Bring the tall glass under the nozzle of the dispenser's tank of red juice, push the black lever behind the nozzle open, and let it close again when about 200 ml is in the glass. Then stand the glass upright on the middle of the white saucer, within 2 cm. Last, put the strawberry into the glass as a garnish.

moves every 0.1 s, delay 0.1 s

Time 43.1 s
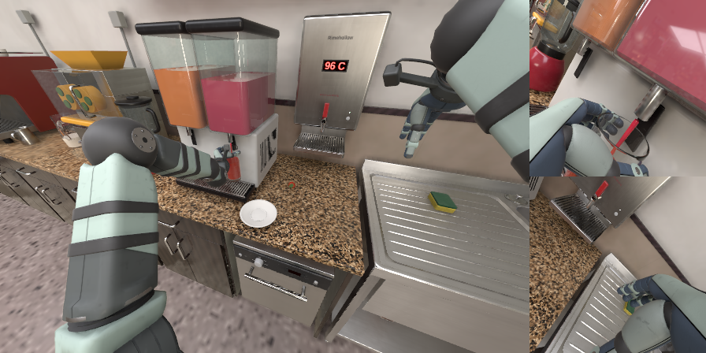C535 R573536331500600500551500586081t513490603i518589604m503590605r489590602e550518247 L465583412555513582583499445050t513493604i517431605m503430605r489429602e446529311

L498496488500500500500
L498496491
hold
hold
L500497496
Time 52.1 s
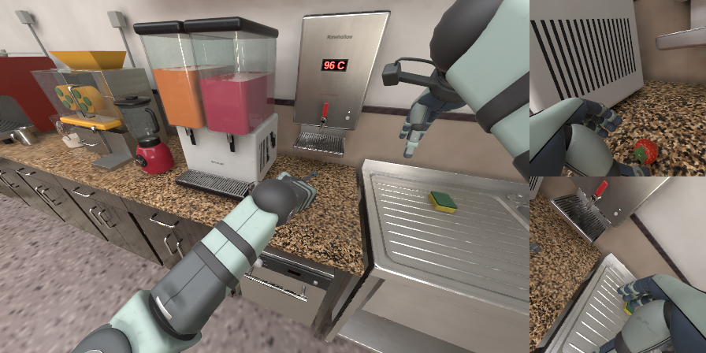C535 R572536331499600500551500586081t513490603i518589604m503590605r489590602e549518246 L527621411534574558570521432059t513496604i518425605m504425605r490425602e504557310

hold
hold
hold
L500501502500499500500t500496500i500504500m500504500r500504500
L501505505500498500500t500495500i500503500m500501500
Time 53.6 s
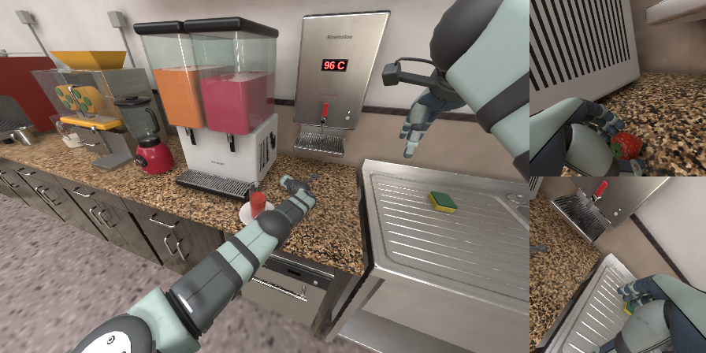C535 R572536331499600500551500586081t513490603i518589604m503590605r489590602e549518246 L530631420530575559573521436041t513487604i517434605m504433605r490433602e504583314

Lt500496500i500505500m500505500r500505500
Lt500496500i500505500
Lt500496500i500505500m500505500r500505500
Lt500496500i500505500m500504500r500505500
Lt500499500i500505500m500504500r500505500
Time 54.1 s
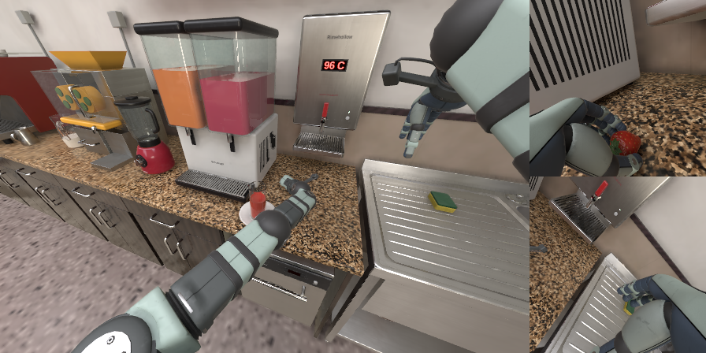C535 R572536331499600500551500586081t513490603i518589604m503590605r489590602e549518246 L530631420530575559573521436030t513482604i517440605m504438605r490439602e504583314

Li500501500m499500500r500505500
L499499497t500494499i500502500
Lt500493498i500501499m500500499r500502500
Lt500493499i500503499m500502500
Lt500496499r500502500
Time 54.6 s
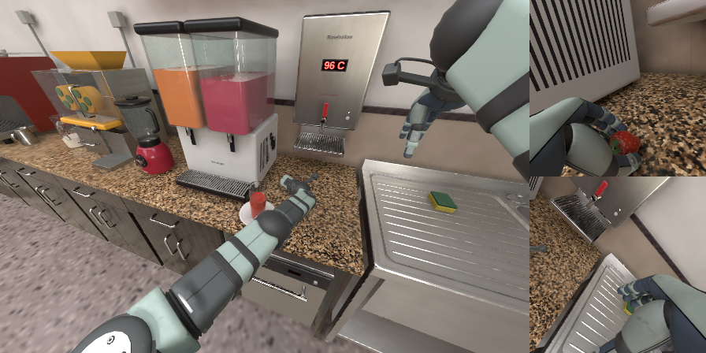C535 R572536331499600500551500586081t513490603i518589604m503590605r489590602e549518246 L530631420530575559573521436028t513480604i518441605m503439605r490443602e504583314

hold
Li500504499
L499498497t501495499
L499494496t501494499i500504499
L498486496
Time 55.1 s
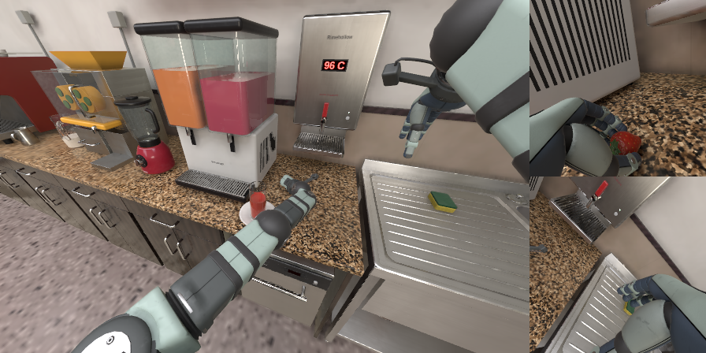C535 R572536331499600500551500586081t513490603i518589604m503590605r489590602e549518246 L530630420530575559573521436027t513480604i518442605m503440605r490445602e504582314

L496473493r500502500
L493463489499501501500
L488454482497502502500
L483453476495503504500
L479454471493505505500
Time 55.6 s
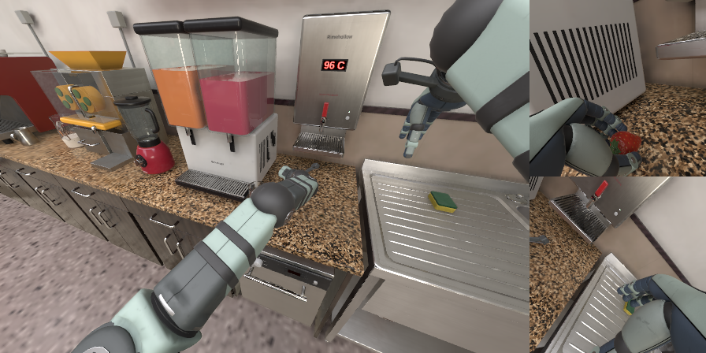C535 R572536331499600500551501586081t513490603i518589604m503590605r489590602e548518246 L527614414530577556572521433026t513480604i518442605m503440605r490446602e503561312

L476457469491506506500
L475459468491506506500e481449475
L474460467491506506500
L472464465490506506500
L469470463490506506500
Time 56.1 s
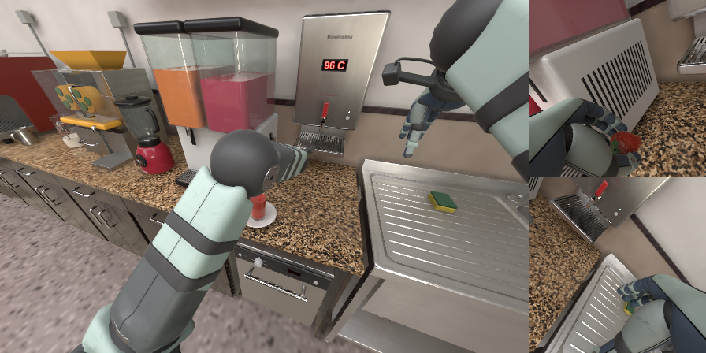C535 R572536331499600500551500586081t513490603i518589604m503590605r489590602e549518246 L514592398527587540562516423026t513480604i518442605m503440605r490447602e494529299

L466479461490506506500
L464487460490506506500
L466494464492505506500
L471499470493504505500
L480502478495503503500
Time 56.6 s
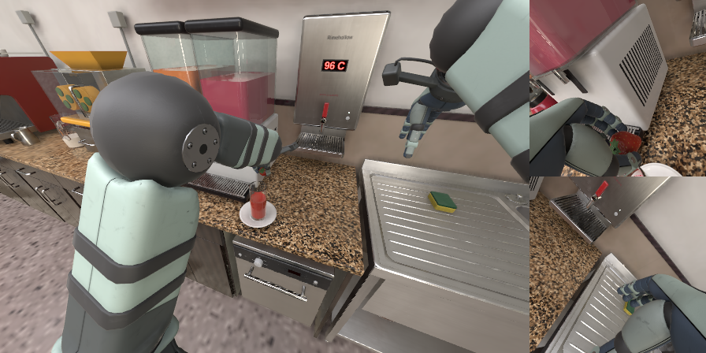C535 R572536331499600500551500586081t513490603i518589604m503590605r489590602e549518247 L497585377521595523552508415026t513480604i518442605m503440605r490447602e479513284

L489501486497502502500
L495500493
hold
L500499499
hold
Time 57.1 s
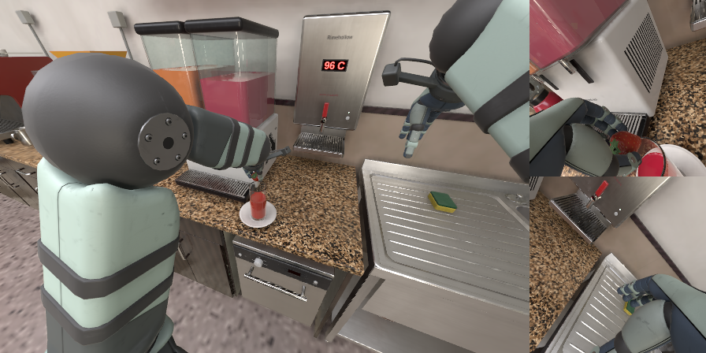C535 R572536331499600500551500586081t513490603i518589604m503590605r489590602e549518247 L493586372520596518549506413026t513480604i518442605m503440605r490447602e475510279

hold
L500502498i500503500m500502499
L500506497
L499509496
L499511496
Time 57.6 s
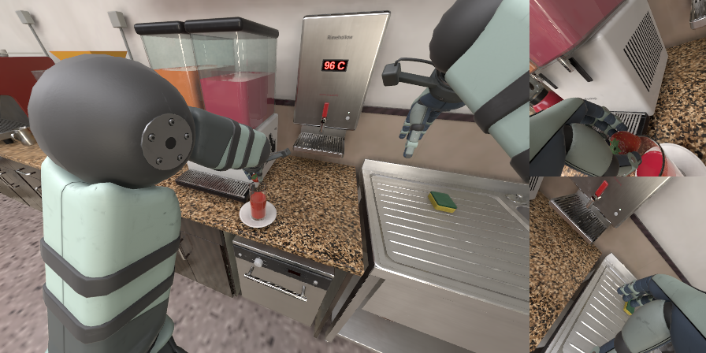C535 R572536331499600500551500586081t513490603i518589604m503590605r489590602e549518247 L493588372520596518549506413026t513480604i518442605m503440605r490447602e475510280

L500509497
L500507498t500496499
L500504499t500499500i500501500m500501500
Lt500501500i500499500m500499500
L500499498r500499500
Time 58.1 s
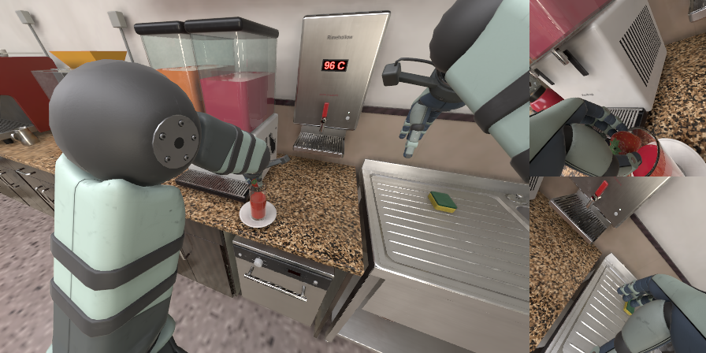C535 R572536331499600500551500586081t513490603i518589604m503590605r489590602e549518247 L492592372520596518549506413027t513480604i518441606m503440605r490447602e476511281

Lt500501500i500499500m500498500r500498500
Lt500501500i500499500
Lt500503500i500497500m500497500r500496500
Lt500506500i500493500m500495500r500492500
Lr500489500
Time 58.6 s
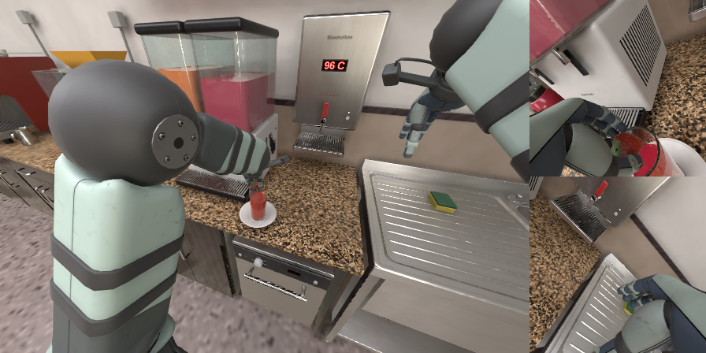C535 R572536331499600500551500586081t513490603i518589604m503590605r489590602e549518247 L492592371520596518549506413032t513483604i518439606m503437605r490443602e476511281

Lr500491500
hold
Lt500501500
hold
hold
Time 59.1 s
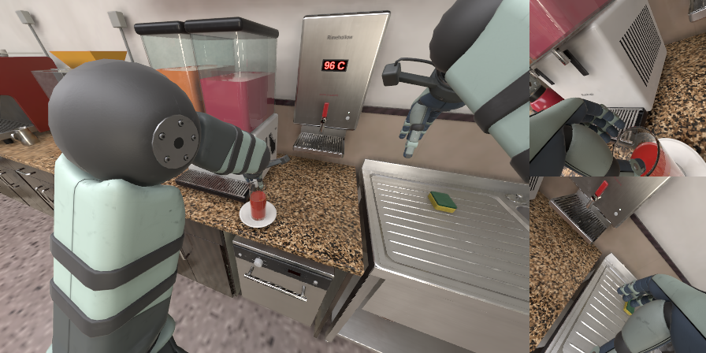C535 R572536331499600500551500586081t513490603i518589604m503590605r489590602e549518247 L492592371520596518549506413042t513487604i518433606m503433605r490433602e476511281

hold
L500494499t500501500i500499500m500499500r500499500
L501487498t500505500i500496500m500496500r500495500
L507477496500500500500t500508500i500492500m500492500r500492500
L515471493t500511500i500490500m500490500r500489500
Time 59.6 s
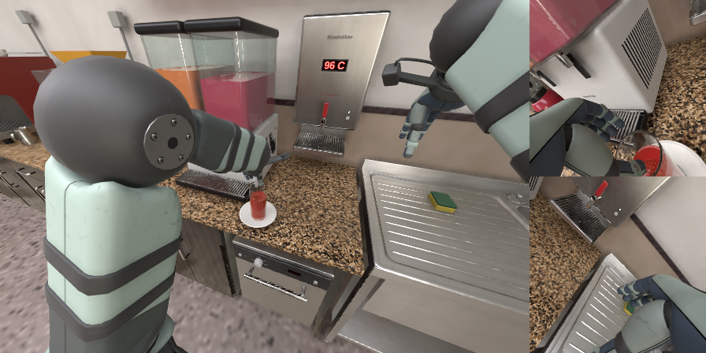C535 R572536331499600500551500586081t513490603i518589604m503590605r489590602e549518246 L493588371520596518550506413046t513490604i518431606m503431605r490431602e475510280

L531474489t500512500i500489500m500488500r500489500
L544482485t500512500i500489500m501488500r500489500
L546489485t500512499i500489499m501488500r500489500
L539492487t500509499i500492499m500491500
L527495490r500494500e511504500
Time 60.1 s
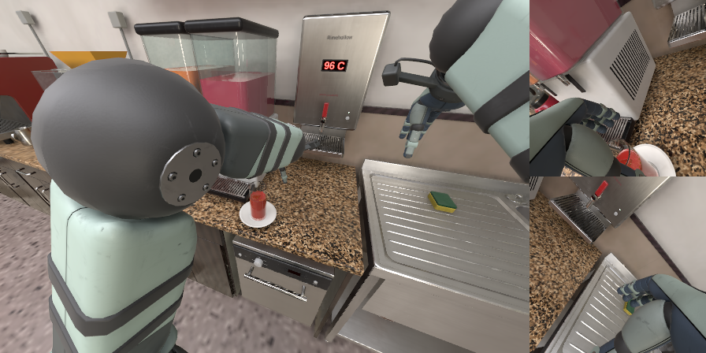C535 R572536331499600500551500586081t513490603i518589604m503590605r489590602e548518247 L513578366520596518550506413081t513509604i518413605m504412606r490413603e484511273

L515496493e504502503
L506498496
L502499498
hold
L500499499
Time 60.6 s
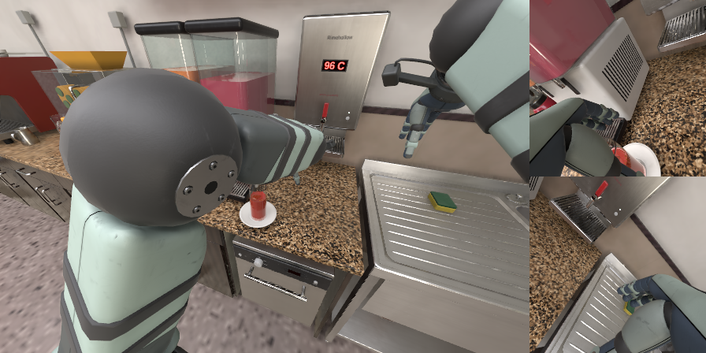C535 R572536331499600500551500586081t513490603i518589604m503590605r489590602e549518247 L517577364520596518550506413081t513511603i518413605m503410606r490410602e485512273

hold
hold
hold
hold
hold
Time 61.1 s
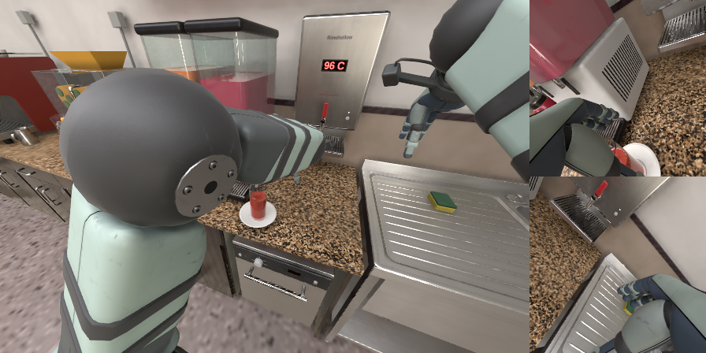C535 R572536331499600500551500586081t513490603i518589604m503590605r489590602e549518247 L517577364520596518550506413081t513511603i518413605m503410606r490410602e485512273

hold
hold
hold
hold
hold
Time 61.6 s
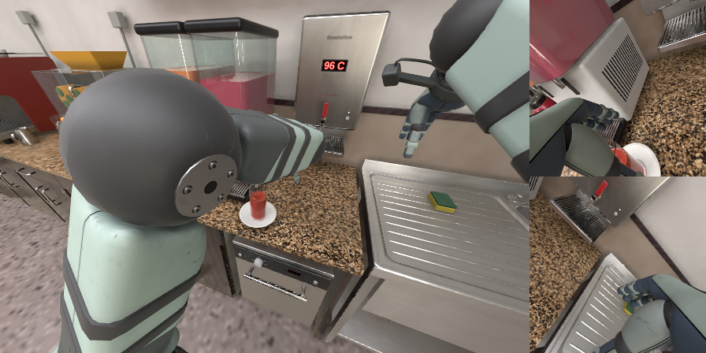C535 R572536331499600500551500586081t513490603i518589604m503590605r489590602e549518247 L517577364520596518550506413081t513511603i518413605m503410606r490410602e485512273

hold
hold
hold
hold
hold
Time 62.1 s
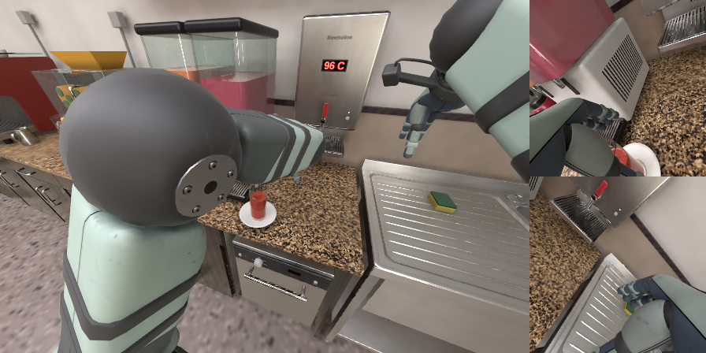C535 R572536331499600500551500586081t513490603i518589604m503590605r489590602e549518247 L517577364520596518550506413081t513511603i518413605m503410606r490410602e485512273

done
